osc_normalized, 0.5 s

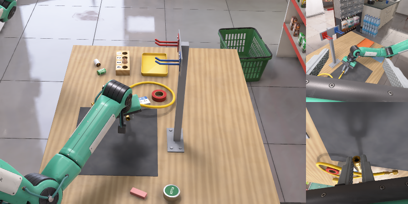R 593 188 69, 18 48 -86, -97 -6 -23, 15. L 383 407 558, 46 -83 -31, -88 -46 -9, 110. Camera 522 -980 1062, 11 78 -62, 99 -11 3

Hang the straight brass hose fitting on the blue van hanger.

[0.002, 0.030, 0.552, -0.143, -0.511, 0.235, 1.00, 0.000, 0.000, 0.000, 0.000, 0.000, 0.000, -1.00]
